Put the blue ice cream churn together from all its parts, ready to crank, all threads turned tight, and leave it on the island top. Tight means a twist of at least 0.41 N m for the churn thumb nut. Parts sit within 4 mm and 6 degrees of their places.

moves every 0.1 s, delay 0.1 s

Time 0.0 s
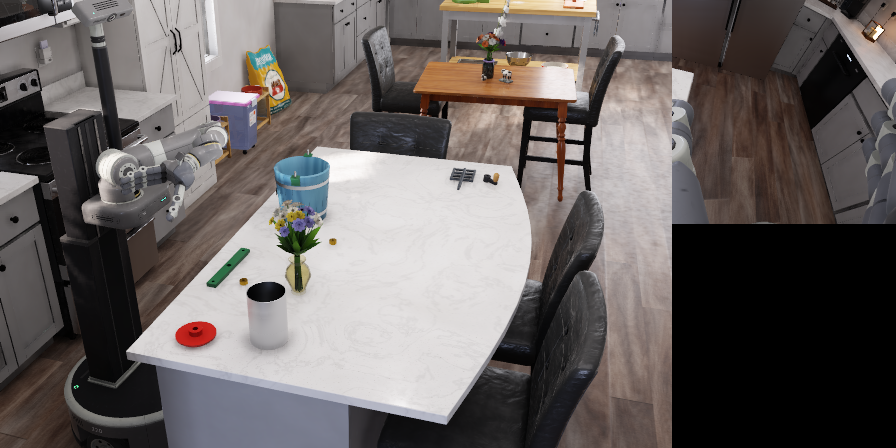C528 R356739748444530423419460543152t500408676i530590678m500590678r470590678e379742897

hold
R500498500
R500494500e500494500
R500488500e500487500
R499482500e500481500
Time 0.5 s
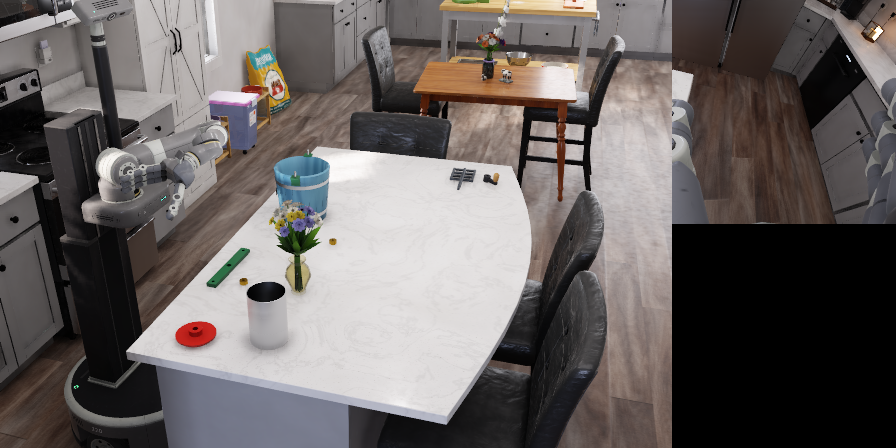C528 R356736748444530423419460543152t500408676i530590678m500590678r470590678e379739897

R499477500e500477500
R500473500e500474499
R500474500e500476499
R500481500e501482499
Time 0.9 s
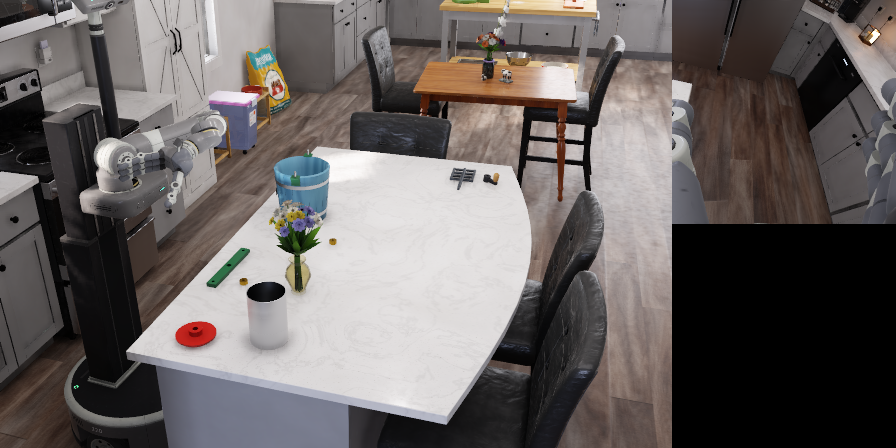C528 R356725748444530423419460543152t500408676i530590678m500590678r470590678e379728896

R500481499e501482500
R500479499e501479499
R500478500e500478500
R500479500e500478501
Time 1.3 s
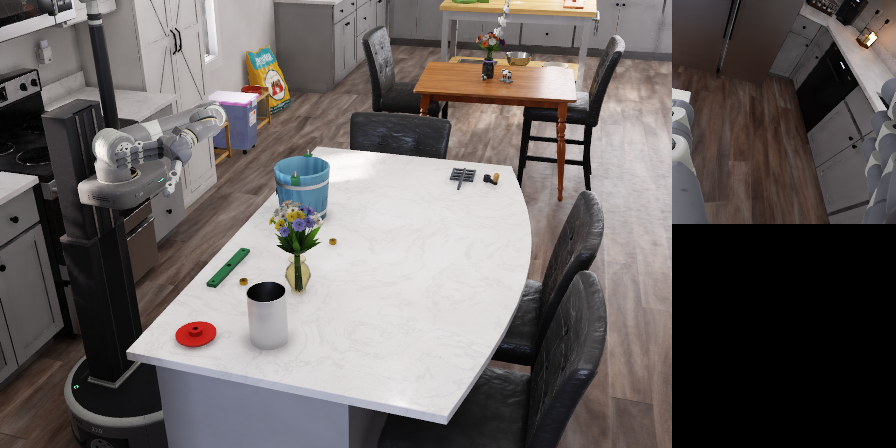C528 R356716748444530423419460543152t500408676i530590678m500590678r470590678e379719896

R500478500e500478500
R500477500e500478500
R500478500e500478500
R500479500e500478500
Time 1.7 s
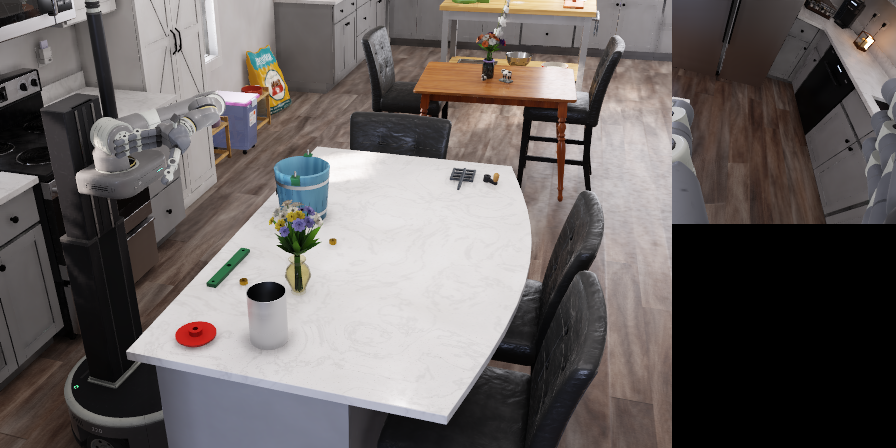C528 R356706748444530423419460543152t500408676i530590678m500590678r470590678e379709896

R500480500e500479500
R500483500e500481501
R499488500e499485501
R499494500
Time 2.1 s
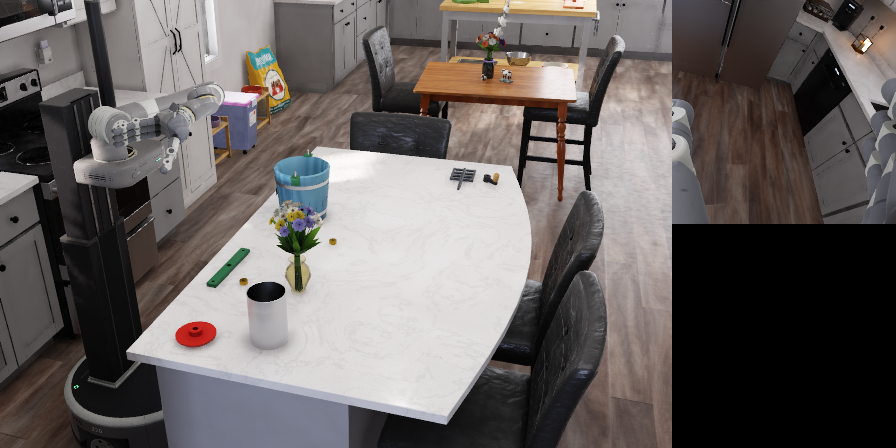C528 R356699748444530423419460543152t500408676i530590678m500590678r470590678e379701897

R500498500
hold
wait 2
B500500499
B498500494
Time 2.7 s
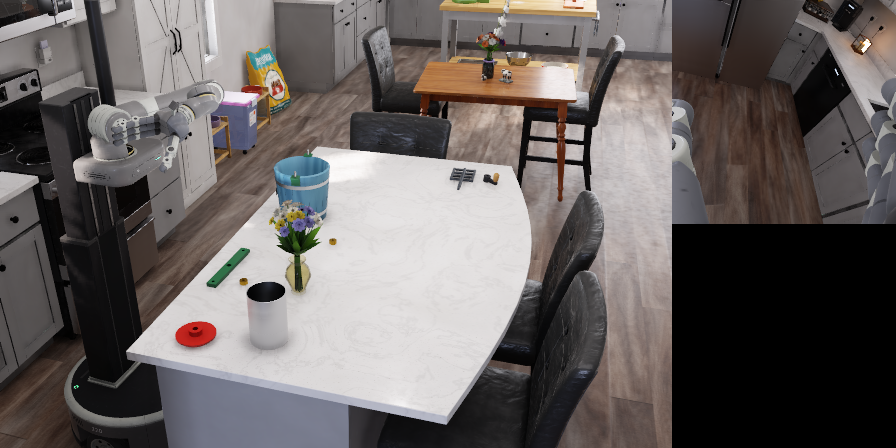C528 R356698748444530423419460543152t500408676i530590678m500590678r470590678e379701897

B495500485
B492500476
R498500499 B489500468
B486500461
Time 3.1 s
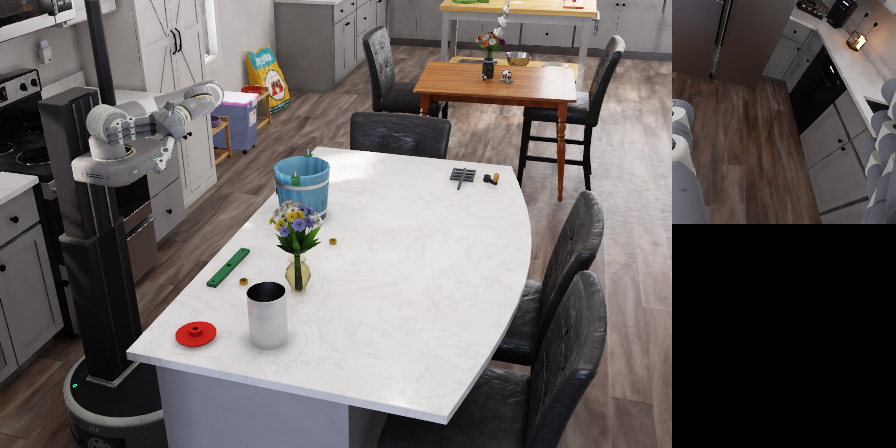C528 R349698746440530426421460547152t500408676i530590678m500590678r470590678e380701892

B484501453
B482501446
B479501441
B477501435
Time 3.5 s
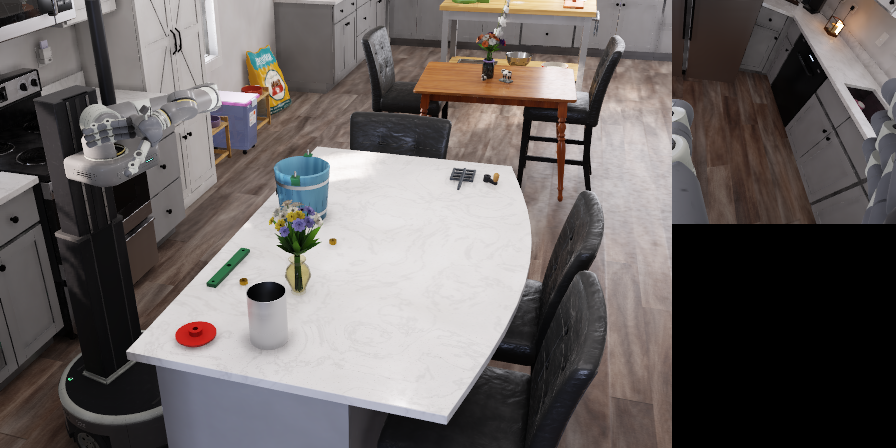C528 R328698742430530435429460558152t500408676i530590678m500590678r470590678e381701881

R498499500 B476502430
B475502426
B474502424
B473502421
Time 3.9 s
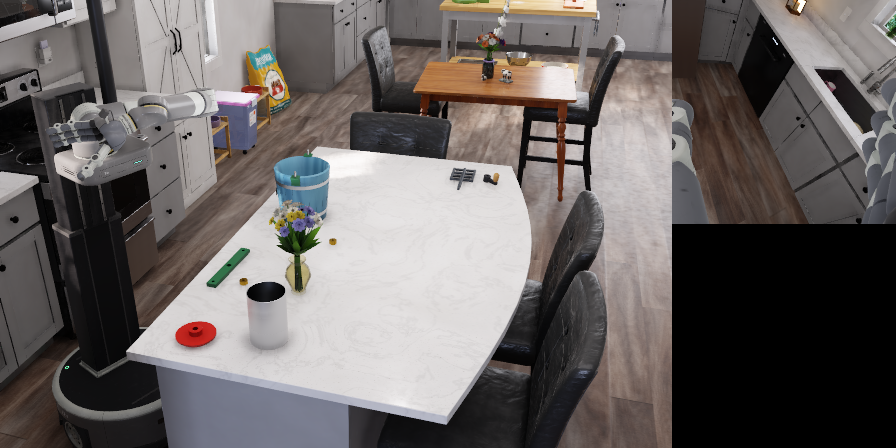C528 R296698741417530452444460572152t500408676i530590678m500590678r470590678e379701865

B472502420
B472502419
B472502419
B472502420
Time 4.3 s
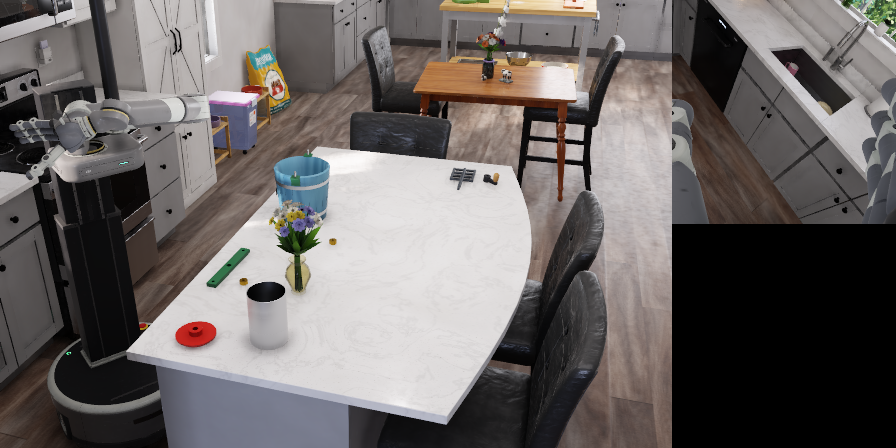C528 R262698749408530474463460584152t500408676i530590678m500590678r470590678e372701849

B473502423
B474502426
B476502430
B478502435
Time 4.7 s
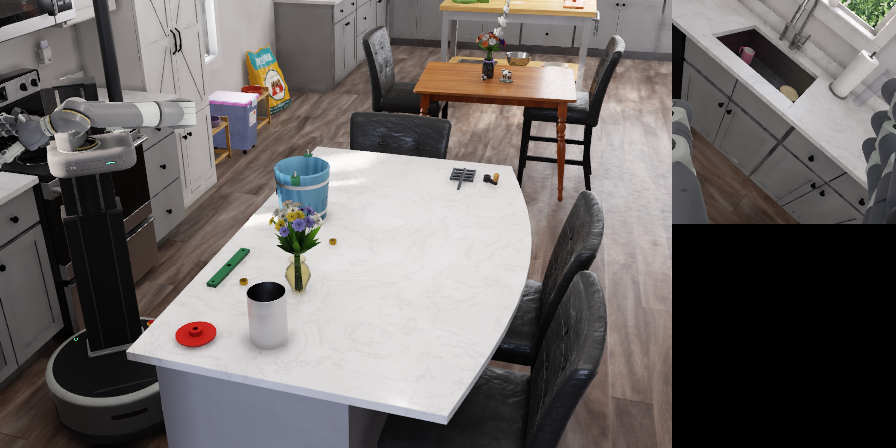C528 R232698765405530496484460590152t500408676i530590678m500590678r470590678e363701835

R501500500 B479502441
B481502447
B484501453
B486501460
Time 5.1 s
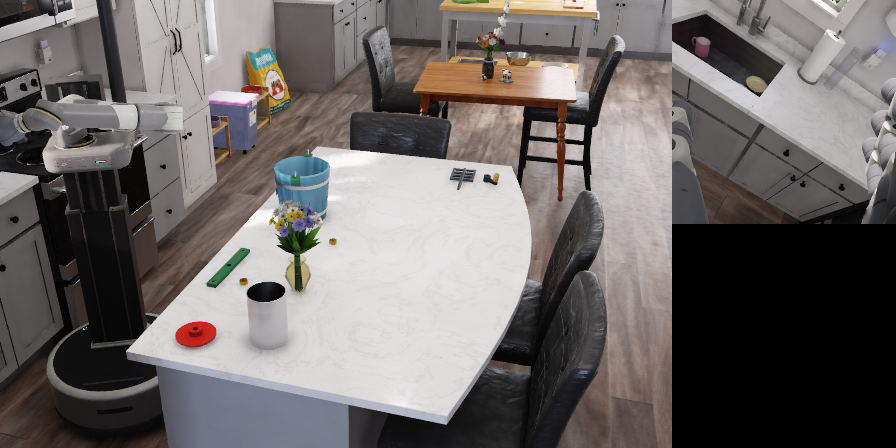C528 R213698781406530513500460592152t500408676i530590678m500590678r470590678e354701828

B489501467
B492501476
B495501484
R501500499 B497501492
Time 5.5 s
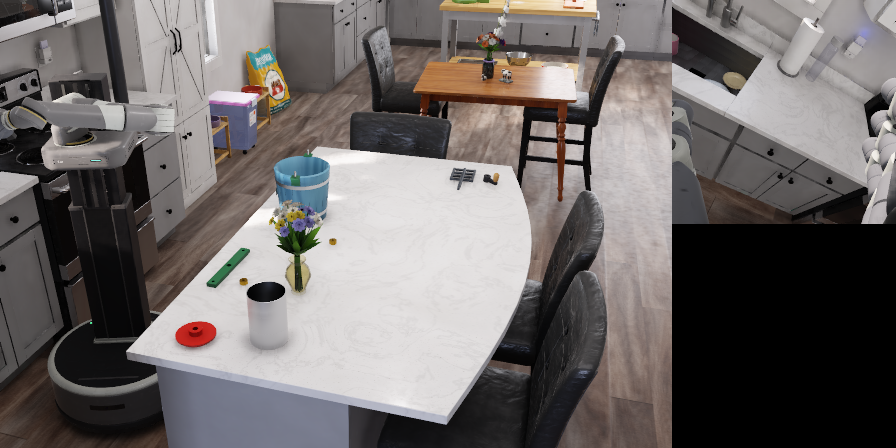C528 R204698790407530522508460591152t500408676i530590678m500590678r470590678e350701824

R501500499 B503501501
B511501512
B521501523
B531502532
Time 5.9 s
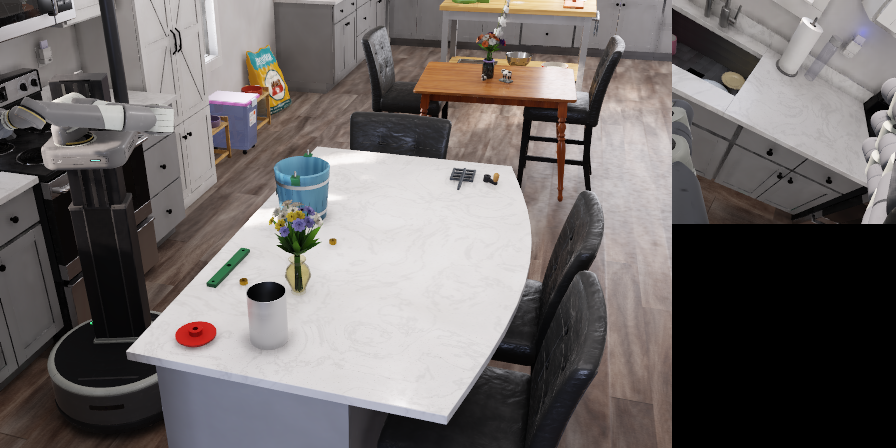C528 R206698786407530519506460591152t500408676i530590678m500590678r470590678e353701824

R501500498 B540502541
B547502549
B553503558
R501500499 B559504567
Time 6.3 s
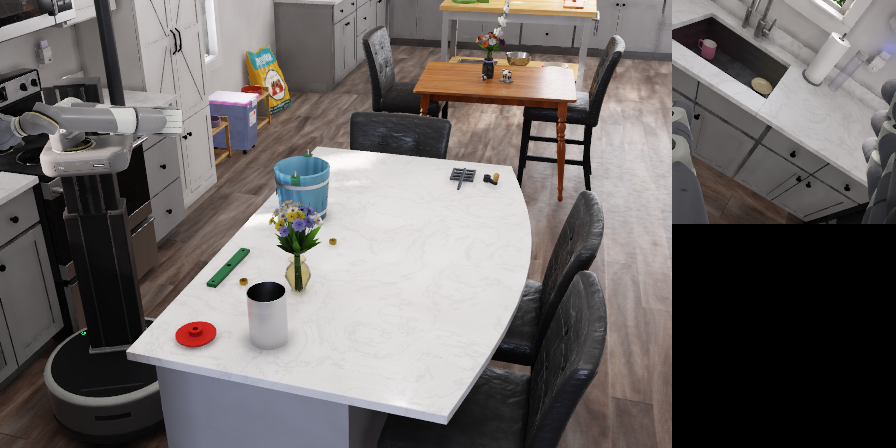C528 R223698760405530506493460591152t500408676i530590678m500590678r470590678e363701819

B562504571
B564504573
B565505574
B564505574
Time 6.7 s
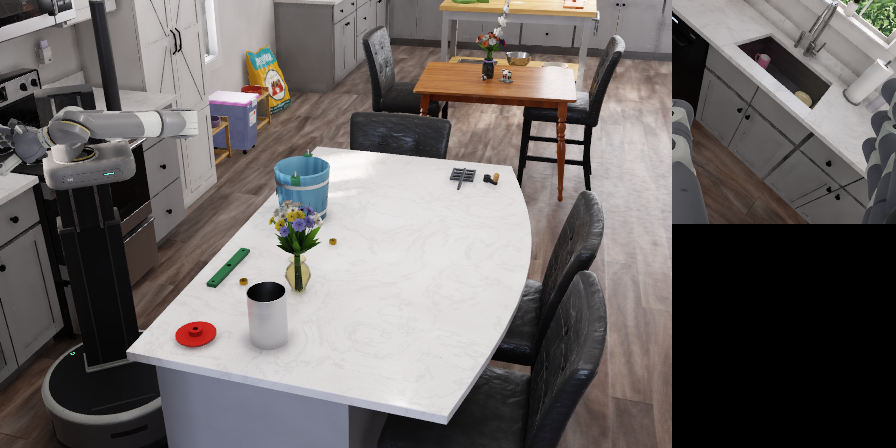C528 R255698727406530484473460587152t500408676i530590678m500590678r470590678e378701816

B561504570
B557504564
B552503559
B545503550
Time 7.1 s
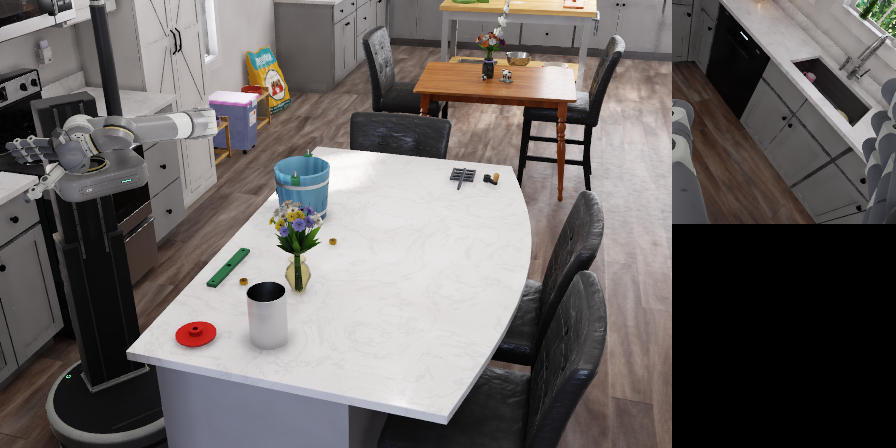C528 R293698703412530464454460579152t500408676i530590678m500590678r470590678e393701816

B537502541
B528501530
R498500501 B518501518
B508501509
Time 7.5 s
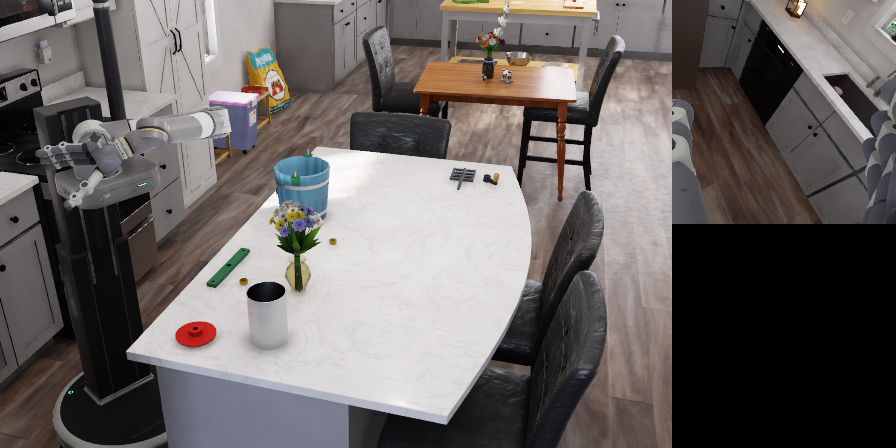C528 R316698693417530454445460573152t500408676i530590678m500590678r470590678e400701817

R497500501
hold
hold
hold
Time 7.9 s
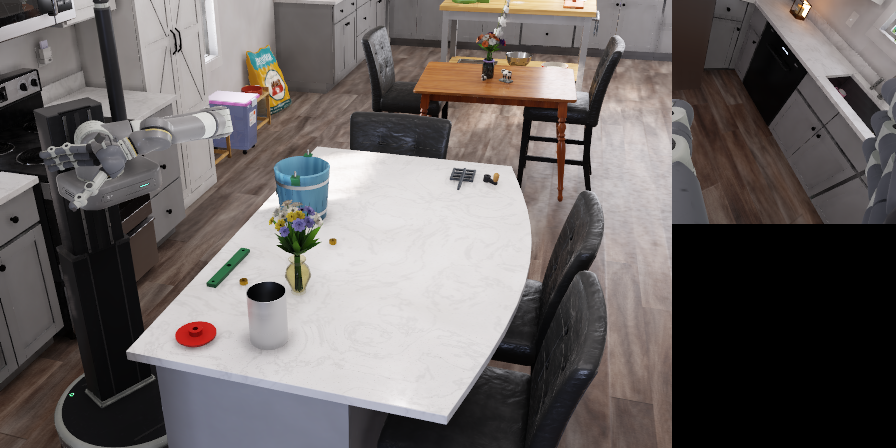C528 R316698692417530453445460573152t500408676i530590678m500590678r470590678e400701817

hold
hold
hold
R504501493502498497500t500501500i500499500m500499500r500499500 B500500500
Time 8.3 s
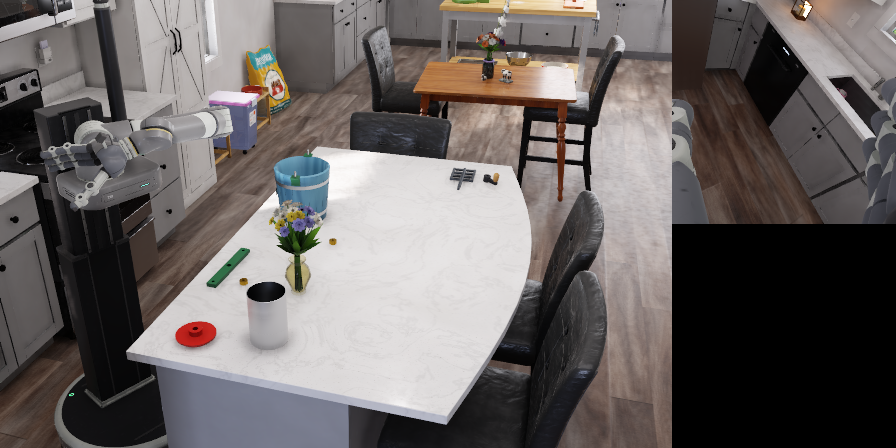C528 R317698693417530453444460573152t500408676i530590678m500590678r470590678e400701817

R508503484504496493500t500510500i500490500m500490500r500490500
R511505476505494490500t500512500i500488500m500488500r500488500
R514506470506491488500t500503501i500499500m500499500r500499500
R515506468507490486500t500514504i500495502m500495502r500495502
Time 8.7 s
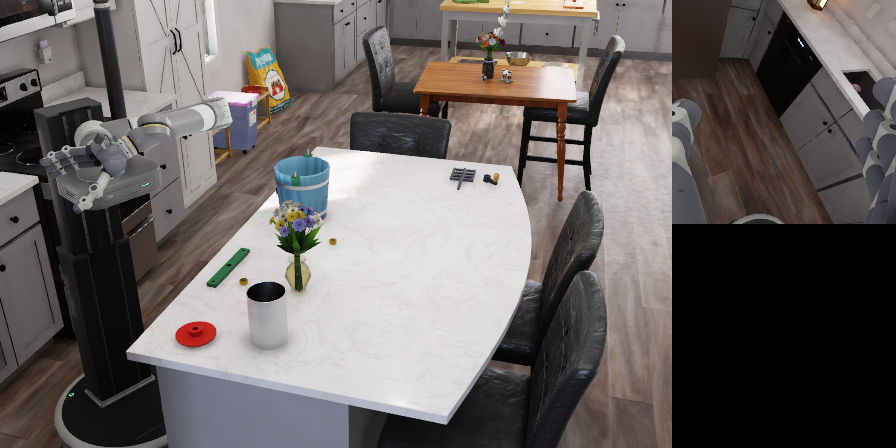C528 R321700685424542450435462566139t500418677i530580679m500580679r470580679e399685812

R516506467507489486500t500501499i500497499m500497499r500497499
R516507466506488486500t500500498i500498499m500498499r500498499
R517508465505487485500t500497497i500500499m500500499r500500499
R516508465505487485500t500509501i500495501m500495501r500495501e470440477
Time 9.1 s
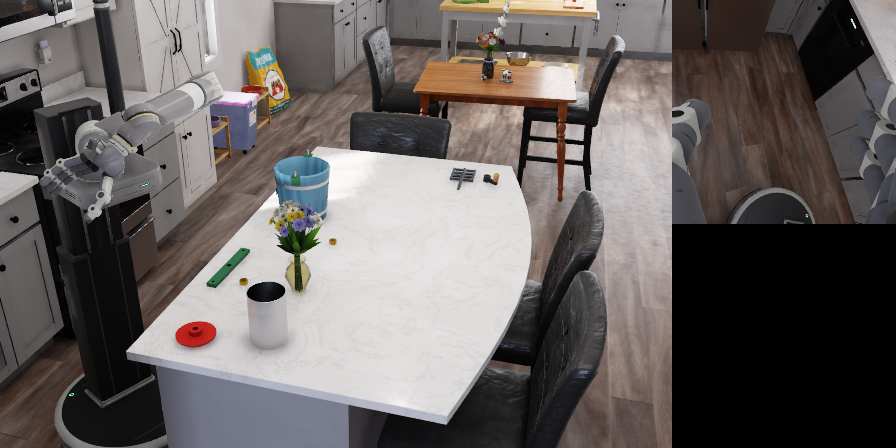C528 R329704670444562445419471550135t500420677i530578678m500578678r470578678e392660802

R515508466504487486500t500500499i500499500m500499500r500499500e465442474
R516508465503486486500t500507502i500496501m500496501r500496501
R517508465502486486500t500496499i500502499m500502499r500502499
R517508466501486486500
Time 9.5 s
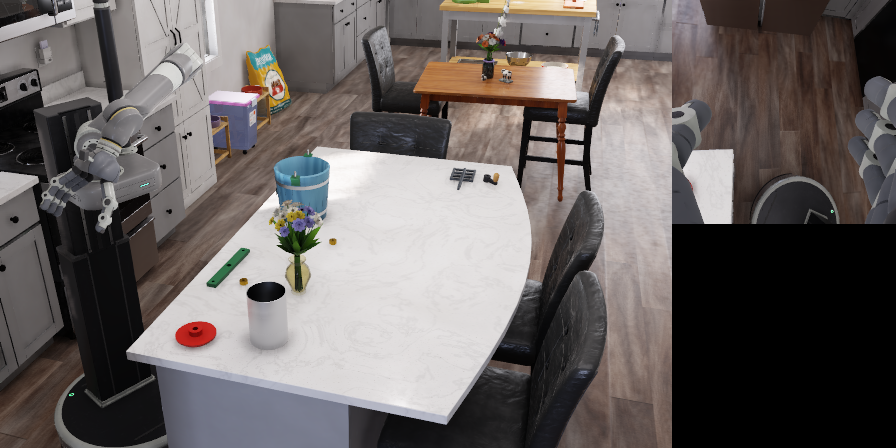C528 R337708655469575441406486532128t500424677i530575679m500575679r470575679e377638789

R517508466501485486500i500503499m500503499r500503499
R519509467500485487500t500498499
R521509468499486488500e455477465
R529511470498485489500e473491466
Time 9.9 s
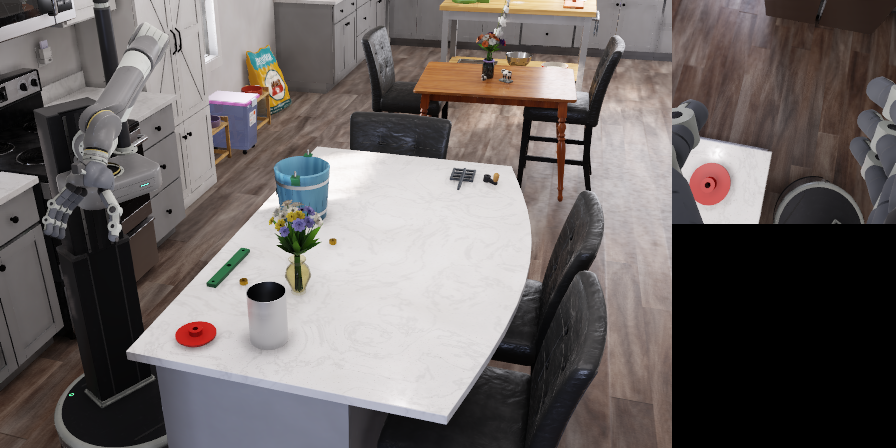C528 R346712640497579439401504511134t500420676i530578678m500578678r470578678e357624773

R537514470498484491500e488501466
R543517474498485494500e493505468
R546518479498486497500
R549517487499487501500
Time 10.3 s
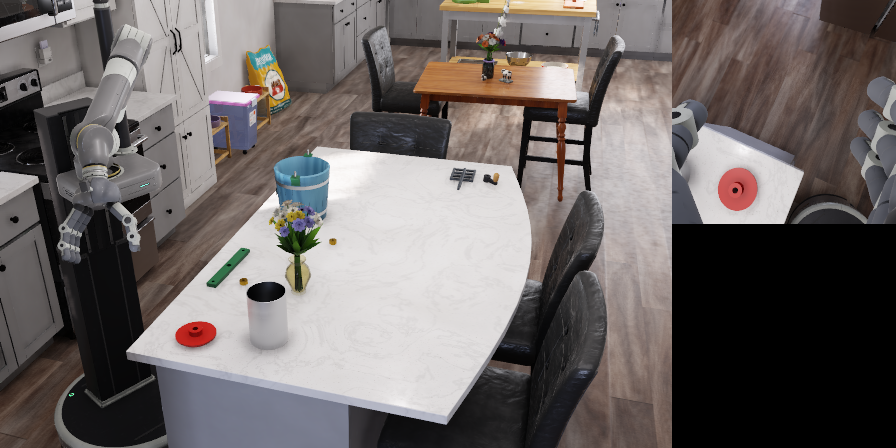C528 R363718628518577439402515490135t500420676i530578678m500578678r470578678e355626759

R551518494500487503500
R553519501502488505500
R551518507504488507500
R550516514505488508500
